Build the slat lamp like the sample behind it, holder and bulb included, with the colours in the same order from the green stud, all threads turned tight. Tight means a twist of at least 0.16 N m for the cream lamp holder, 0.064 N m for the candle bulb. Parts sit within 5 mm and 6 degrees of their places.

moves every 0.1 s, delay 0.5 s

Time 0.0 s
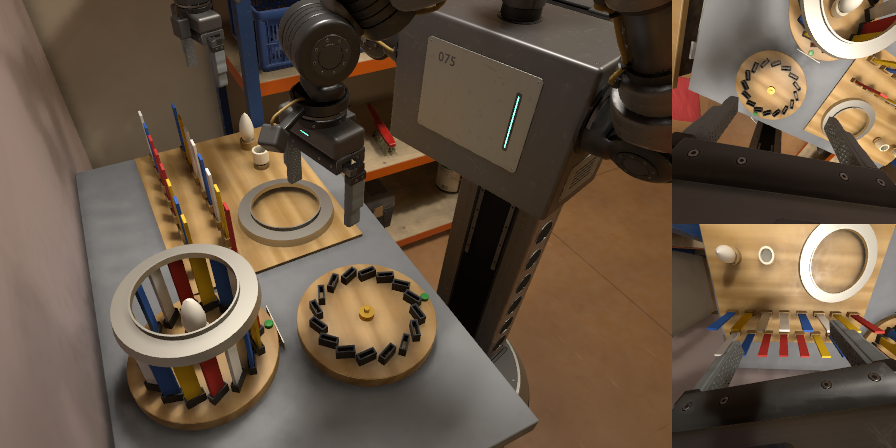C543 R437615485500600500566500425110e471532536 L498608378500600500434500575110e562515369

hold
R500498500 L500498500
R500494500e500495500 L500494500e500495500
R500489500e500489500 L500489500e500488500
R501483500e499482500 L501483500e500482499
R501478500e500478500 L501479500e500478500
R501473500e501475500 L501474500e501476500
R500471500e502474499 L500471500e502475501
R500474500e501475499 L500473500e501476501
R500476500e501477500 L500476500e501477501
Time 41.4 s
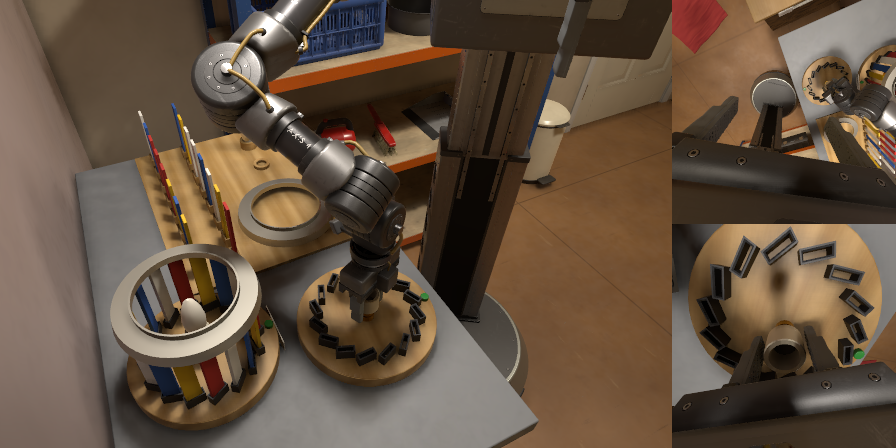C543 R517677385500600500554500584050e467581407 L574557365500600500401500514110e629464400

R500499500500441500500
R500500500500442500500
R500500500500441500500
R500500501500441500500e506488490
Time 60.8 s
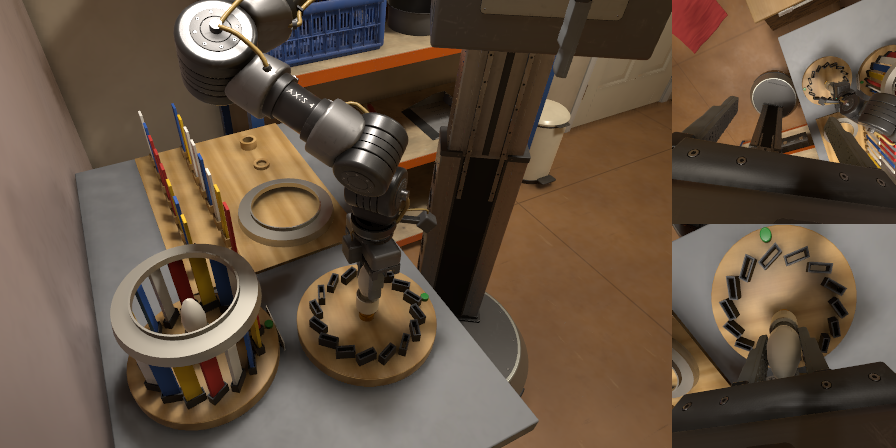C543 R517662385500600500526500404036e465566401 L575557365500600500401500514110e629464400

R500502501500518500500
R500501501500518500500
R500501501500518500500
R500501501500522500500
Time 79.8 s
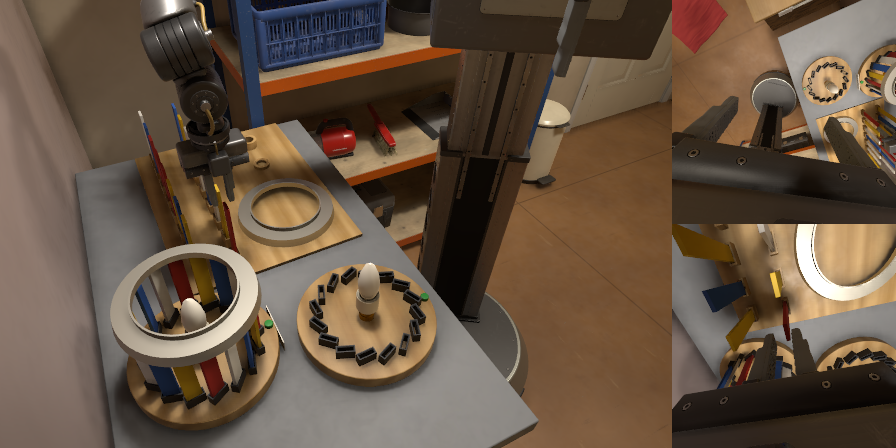C543 R450647424500600500589500545020e430545471 L574557365500600500401500514110e629464401

R503517501
R502523501
R500521500
R500516500
R500509500500500500480
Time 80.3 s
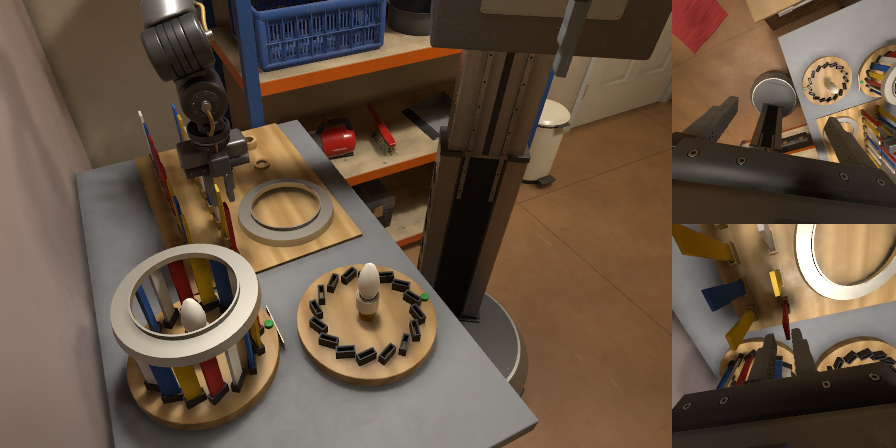C543 R450647424500600500589500545020e430545470 L574557365500600500401500514110e629464401

R501504501
R501502500
hold
hold
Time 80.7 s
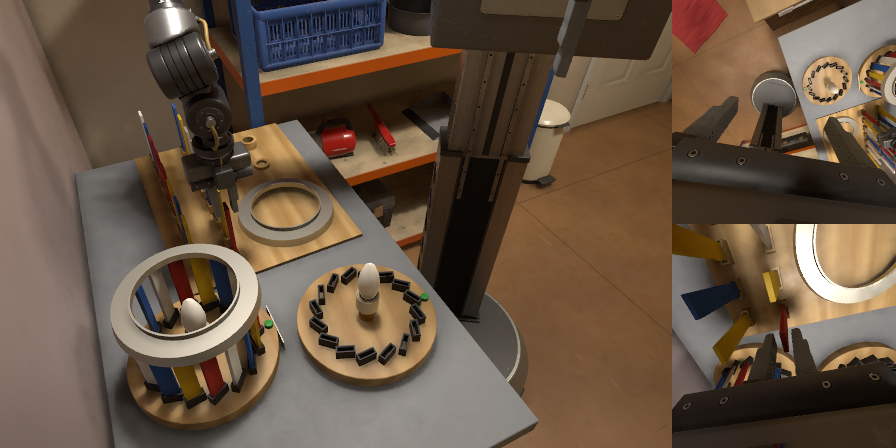C543 R451655424500600500589500545020e430547466 L574557365500600500401500514110e629464401

hold
hold
hold
hold
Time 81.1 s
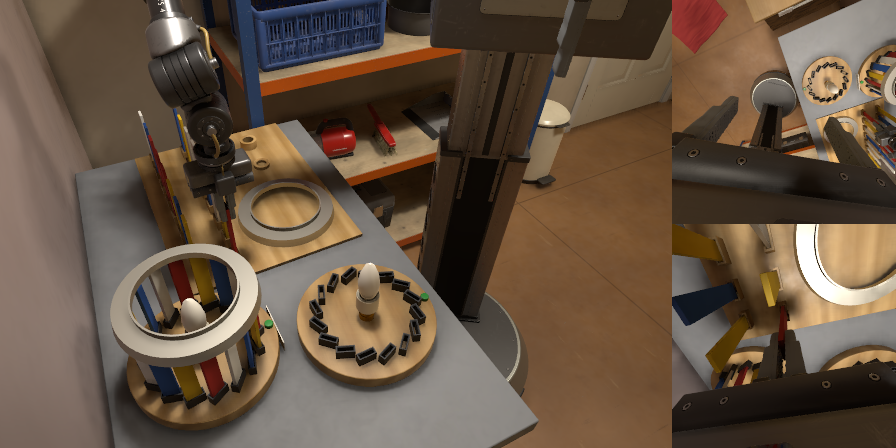C543 R451658424500600500589500545005e430547465 L574557365500600500401500514110e629464401

R500490500
R500479500
R503467497500496500500
R509461492500492500500
R520458482500484500500
R529460472501476500500
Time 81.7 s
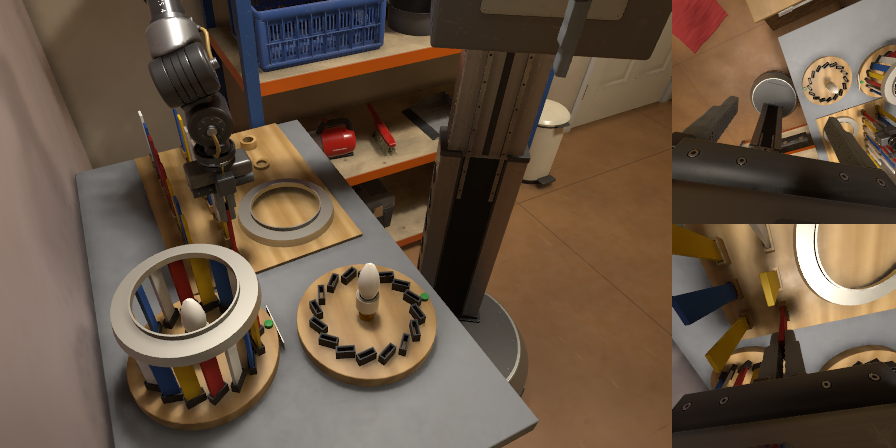C543 R451658424500600500589500545005e430547465 L574557365500600500401500514110e629464400

R537464463501469500500
R542470459501465500500
R545476457500462500500e514484435 Le500500500
R546481456500460500500e521480431
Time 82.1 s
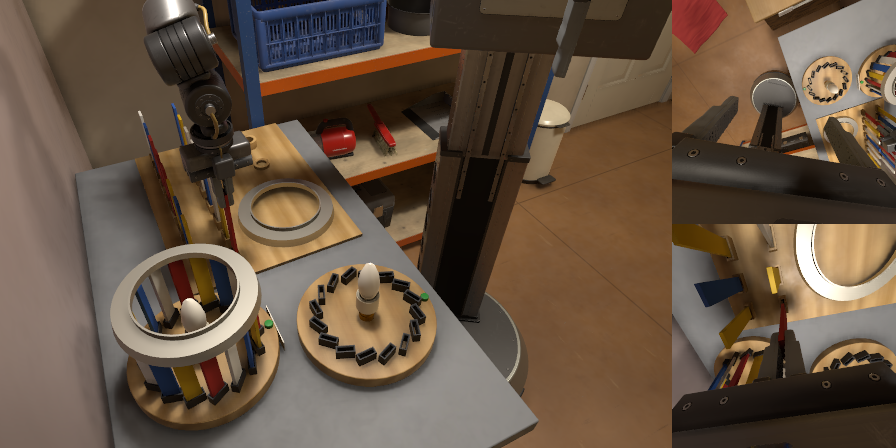C543 R452646422500600500587500550005e430545469 L574557365500600500401500514110e629464400

R547486456500458500500e527481431
R549491457500458500500e530486435
R550495456500458500500e534490438
R551500456500459499500e540495441
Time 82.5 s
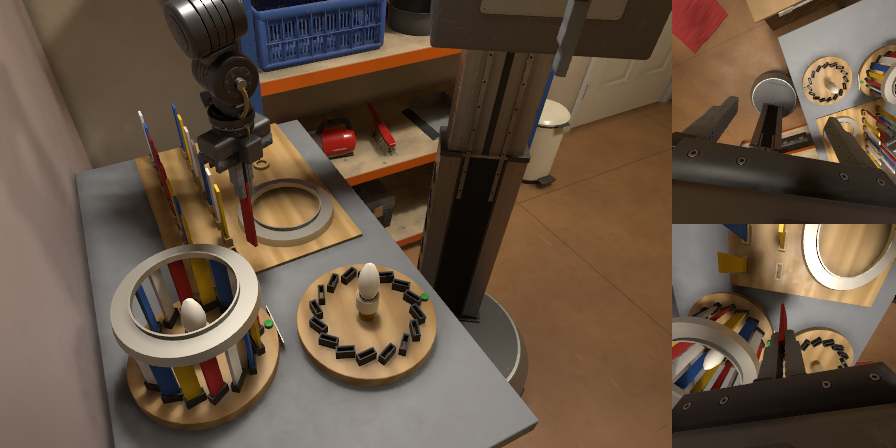C543 R466632409500600500560500580005e431541453 L574557365500600500401500514110e629464401

R551507459500460499500
R551511462500462500500
R551518465499466500500
R550524469499470500500
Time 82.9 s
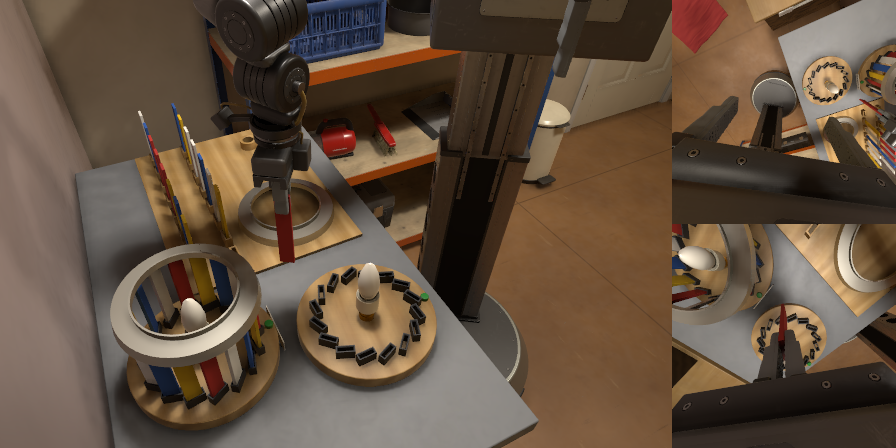C543 R485625392499600500507500600005e441534426 L574556365500600500401500514110e629464401

R542530475499477500500
R531531482499485500500
R517529490499492499500
R507524496
